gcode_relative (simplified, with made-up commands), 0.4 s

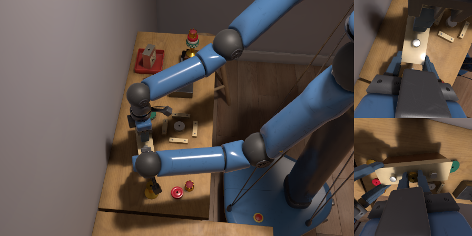R 599 95 120, 0 0 -100, 31 -95 0, 27. L 579 183 97, 12 -52 -85, -98 -22 0, 55. Base. Camera 450 777 1204, 3 -57 -82, -100 -5 0

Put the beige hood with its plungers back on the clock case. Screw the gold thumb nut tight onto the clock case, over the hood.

T1 G91 G1 X0.0 Y0.1 Z0.0 A-0.3 B0.1 C-44.6 S0.0
T2 G91 G1 X0.0 Y0.0 Z0.0 A0.0 B0.0 C0.0 S45.7
